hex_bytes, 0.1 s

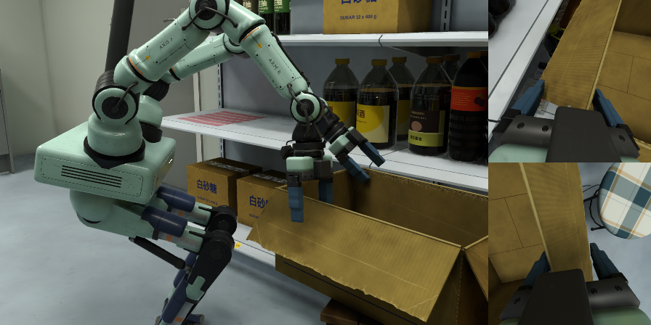R 135 379 1029, 2 98 -21, -77 -11 -62, 77. L 338 373 1352, 66 68 -31, -59 23 -77, 94. Camera 949, -1 25 97, 100 2 0

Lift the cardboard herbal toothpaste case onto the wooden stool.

8007F6790800800800000831802790800800800000
